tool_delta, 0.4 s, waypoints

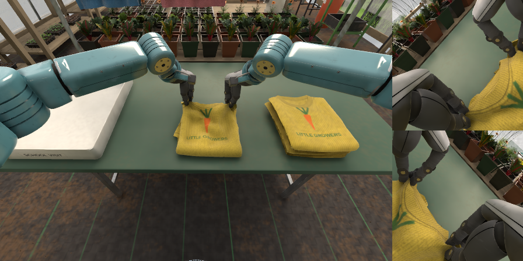R 115 378 441, -5 100 -9, -28 7 96, 0, tips 15 37 124, 22 49 125, 5 51 125. L -30 379 453, 6 99 -8, -34 -6 -94, 0, tips 15 -39 125, 22 -52 126, 5 -52 124. Base. Head 0 50. Camera 436, 0 77 64, 100 0 0

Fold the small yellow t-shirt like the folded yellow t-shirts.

R497506508495498501500t504531485i497478489m500490495 L497495508504498500500t504464482i498524488m500510495 E500500
